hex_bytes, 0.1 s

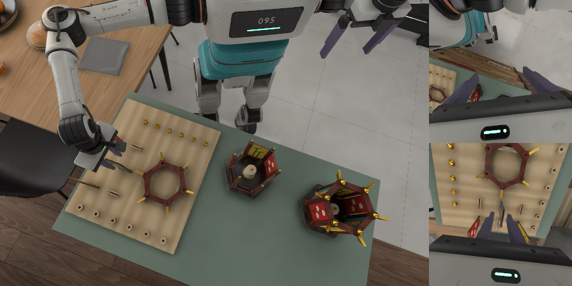R -287 800 215, 0 100 0, -35 0 -94, 36. L 422 589 504, 0 100 0, 99 0 16, 128. Base. Camera 1772, 5 94 33, 100 -5 0

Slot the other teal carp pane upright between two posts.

7F980384A800800800DE8800800800800800800000800800800
